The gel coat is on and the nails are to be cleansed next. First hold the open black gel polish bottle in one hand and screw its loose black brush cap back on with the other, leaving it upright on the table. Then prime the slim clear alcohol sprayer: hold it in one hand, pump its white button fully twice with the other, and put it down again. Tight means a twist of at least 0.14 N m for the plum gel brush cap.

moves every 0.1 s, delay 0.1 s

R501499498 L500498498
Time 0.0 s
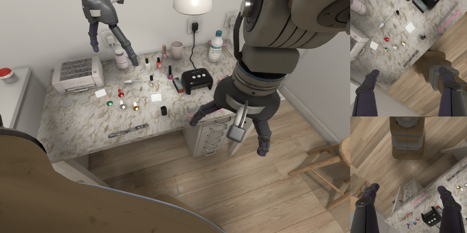C554 R528573293500600500412500548126t500426646i500574647e568488256 L456570361500600500588500453126t500575646i500426647e419490321

R501500498 L500500498
R500504498e501511505 L501504498e505501498
R500510499e503521507 L501510498e507503496
R501515499e503526507 L500514499e506509495
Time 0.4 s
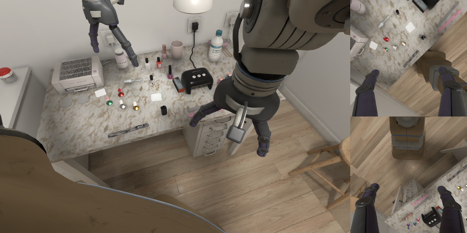C555 R528575292500600499412500547126t500426646i500574647e569490256 L456572359500600500588500453126t500575646i500426647e419490318

R501520498e502529507 L500519499e505514497
R500524498e502532508 L500524498e505517498
R500526498e502533509 L501526498e505518499
R500524498e502530507 L501522498e504518500
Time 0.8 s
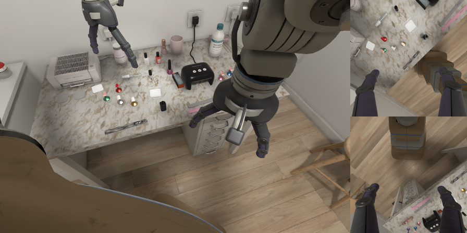C554 R527575290500600499412500547126t500426646i500574647e570492257 L455572357500600500588500453126t500575646i500426647e420486314

R501520499e501526505 L501519498e504518500
R501519498e501525504 L500519498e504518500
R500518498e500524503 L500518499e504518500
R500519499e500524504 L500518499e504518500
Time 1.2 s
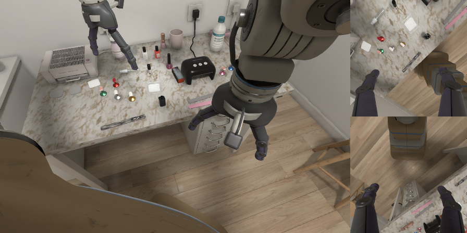C554 R524577290500600499412500548126t500426646i500574647e568498260 L452574358500600500588500453126t500575646i500426647e418486315

R500519499e500524504 L500518498e504518500
R500519498e501525504 L500518498e504519501
R500520498e501526505 L501519498e504520501
R501520498e501526505 L501520499e503521502
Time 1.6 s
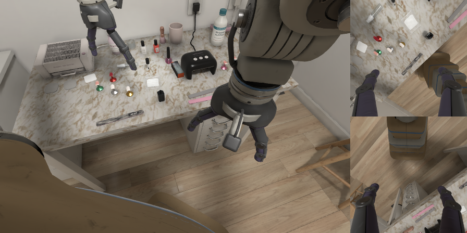C555 R524579288500600499412500548126t500426646i500574647e569501259 L453576355500600500588500452126t500575646i500426647e420487312

R501519498e501525504 L500519499e502520502
R500518498e501523504 L500518498e502520502
R500518498e500522503 L500517498e502520502
R500519499e500522503 L500518498e502520502
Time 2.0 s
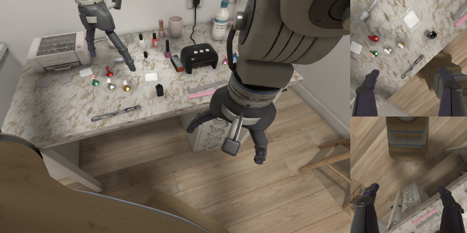C553 R526576290500600499412500547126t500426646i500574647e572498263 L454572357500600500588500453126t500575646i500426647e421482313

R500519499e500521503 L500518498e502520502
R501518498e501520502 L501518499e503520502
R501517498e501520501 L501516499e503520501
R500512499e500517500 L500511498e502518499
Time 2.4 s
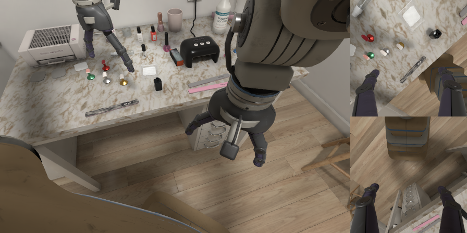C554 R524572290500600499412500547126t500426646i500574647e569495263 L452569357500600500588500453126t500575646i500426647e419478313

R500507498e499511500 L500506498e502512500
hold
hold
hold
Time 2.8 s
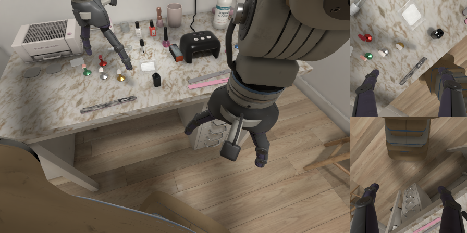C555 R527576280500600500412500547126t500426646i500574647e573501253 L455572346500600500588500453126t500575646i500426647e422484302

hold
hold
L504499499501503499500t500493500i500507500
L508500500501507498500t500488500i500512500e501504506
L512500501501510498500t500489500i500512500e501507509
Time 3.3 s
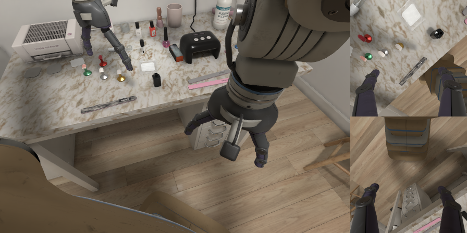C555 R527577280500600499412500547126t500426646i500574647e573501254 L456573347501600500588499452126t500573646i500428647e422484302

L515500502501512497500t500491500i500511500e502509510
L516500502501513497500t500493500i500511500e502509510
L516499502502514497500i500511500e502509510
L516499502502513497500t500495500i500511500e502509510
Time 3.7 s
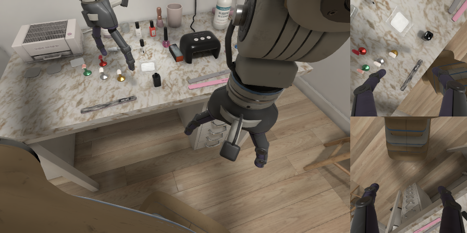C555 R527577280500600499412500547126t500426646i500574647e573501254 L462573348505600501578497437100t500559646i500443647e422487305

L516500501502513497500t500494500i500511500e502510510
L516500501502513497500t500492500i500511500e503509510
L515500502502513497500t500492500i500511500e505506508
L516500502502513497500t500492500i500512500
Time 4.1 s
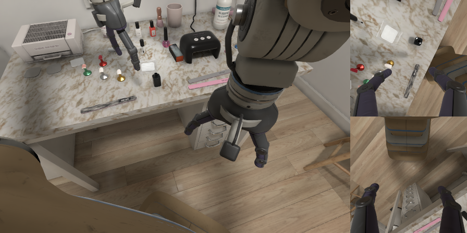C555 R527577280500600499412500547126t500426646i500574647e573501254 L469574349509600503564496423079t500552646i500456647e423491309

L516500502502514497500t500492500i500511500
L515499502503513497500t500492500i500505500
L513500501503512497500t500493500i500504500
L512501501503513497500t500489500
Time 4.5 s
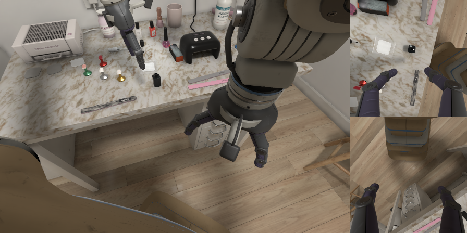C555 R527577280500600499412500547126t500426646i500574647e573501254 L475575351514599503547497412057t500542646i500468647e425491310

L511501501503513497500t500494499i500511498
L510501501503512497500i500501500
L510502500503511497500t500493499i500509498
L509503500502507498500t500497500i500496500
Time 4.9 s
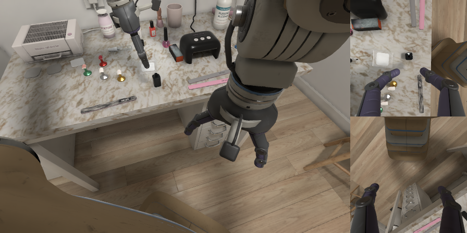C555 R527577280500600499412500547126t500426646i500574647e573501254 L480576352519598505529499404043t500533646i500474646e426492311

L509505500
L507506500i500495501
L505508500
L502509499
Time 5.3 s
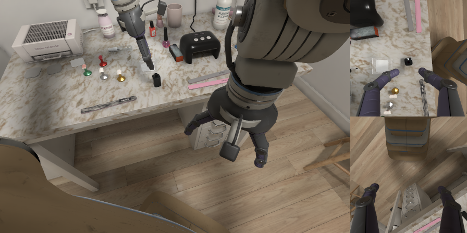C555 R527577280500600499412500547126t500426646i500574647e573501254 L484578352520598505523500403042t500530646i500471646e428493312

L501509498
L500508498
L500505499
L500502499
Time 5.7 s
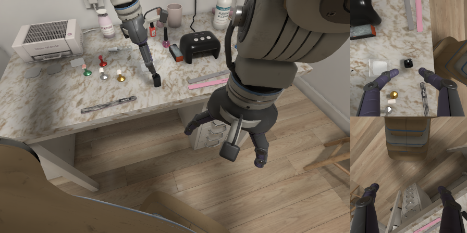C555 R527577280500600499412500547126t500426646i500574647e573501254 L485583352521598505523500403043t500530646i500470647e429495314

L500500499
hold
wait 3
L500498498
L501497497
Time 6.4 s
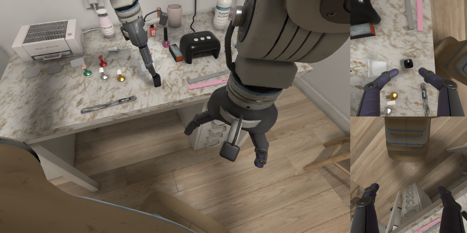C555 R527577280500600499412500547126t500426646i500574647e573501254 L484584353521598505523500403043t500530646i500470647e428495314

hold
hold
hold
L501503499500498500500
L502508499500496501500
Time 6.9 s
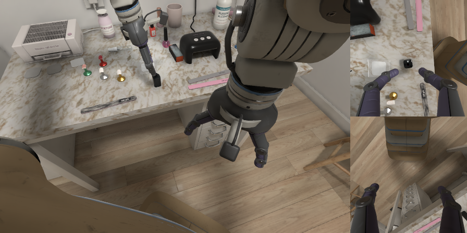C555 R527577280500600499412500547126t500426646i500574647e573501254 L485583352521598505523500403043t500530646i500470647e428495314

L503512499500494501500
L504515499500494500500e504512509
L504516499500496500500t500496500i500507499
L503516500t500498500i500502500
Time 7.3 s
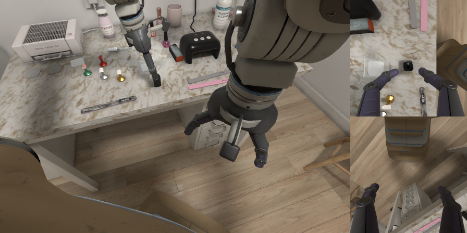C555 R527577280500600499412500547126t500426646i500574647e573501254 L486589352519598506531500405043t500530646i500470647e430498317

L503513500t500495499i500508498
L502509499t500501500i500499500
L501505499
L501502499t500502501
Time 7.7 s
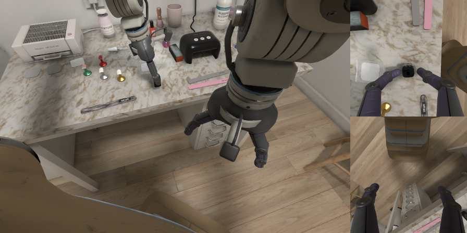C555 R527577280500600499412500547126t500426646i500574647e573501254 L487595353519598506532500405034t500526645i500476646e432501319

hold
hold
Lt500495500i500504500
hold
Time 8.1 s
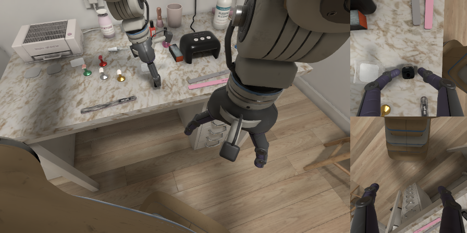C555 R527577280500600499412500547126t500426646i500574647e573501254 L487596353519598506532500405038t500528646i500473646e432502319

Lt500495500
Lt500495500i500504500
Lt500495500i500504500
Lt500495500
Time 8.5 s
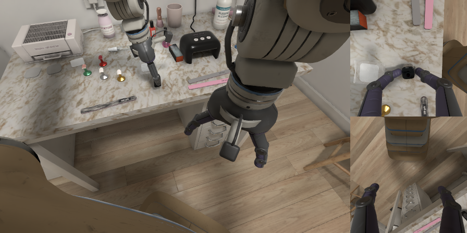C555 R527577280500600499412500547126t500426646i500574647e573501254 L487596353519598506532500405027t500521646i500478646e432502319

Lt500495500i500504500
Lt500495498i500507498
Lt500486494i500522491
Lt500477488i500535482
Lt500475487i500537480
